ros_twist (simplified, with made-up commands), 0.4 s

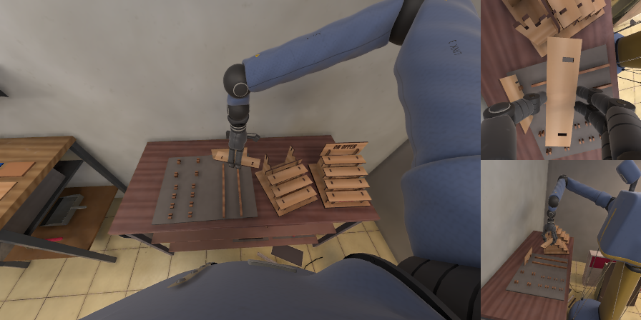R 604 -22 210, -2 1 -100, -95 30 2, 48, tips 0 -35 176, 15 35 178, -15 35 178. Camera 133 -8 788, 62 -3 -78, -5 -100 0

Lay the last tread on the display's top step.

twist: {linear: {x: 0.005, y: -0.117, z: 0.015}, angular: {x: 0.02, y: 0.00, z: -1.31}}
gripper: {position: 0.033}
thumb: {thumb_x: 0.000, thumb_y: 0.000, thumb_z: 0.000}
index: {index_x: 0.000, index_y: 0.000, index_z: 0.000}
middle: {middle_x: 0.000, middle_y: 0.000, middle_z: 0.000}
